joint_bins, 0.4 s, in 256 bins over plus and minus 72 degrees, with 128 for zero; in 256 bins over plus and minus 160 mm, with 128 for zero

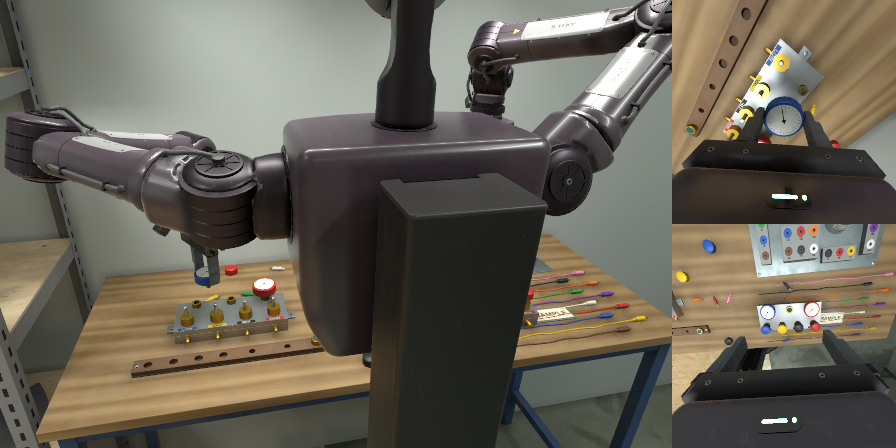R joints -12 132 25 117 -75 39 137, 406 -313 344, 0 0 -100, 0 -100 0, 110. L joints 105 59 -117 106 -74 4 78, 452 295 133, 0 0 -100, 85 53 -1, 55. Torso joints 777. Base. Camera -478 201 673, 89 -19 -42, -21 -98 1

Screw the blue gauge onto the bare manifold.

128 128 128 128 128 128 128 255 123 123 125 113 135 130 118 118 127 128 128 128
